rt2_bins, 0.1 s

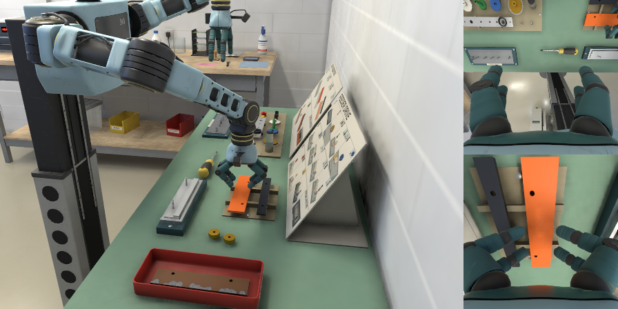R 498 -103 44, 0 -1 -100, -100 0 0, 38, tips 19 -27 111, 19 27 112, -19 27 112, -19 -27 111. L 381 200 355, 0 0 -100, 0 -100 0, 112, tips 19 66 131, 19 -66 131, -19 -66 131, -19 66 131. Base. Camera 638 -1050 577, -16 90 -41, 98 18 0

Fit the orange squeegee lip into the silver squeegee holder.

0 128 128 128 128 128 128 168 128 128 128 128 128 128 128 128 128 128 128 128 128 128 128 128 128 128 0 128 128 128 128 128 128 128 128 128 128 128 128 128 128 128
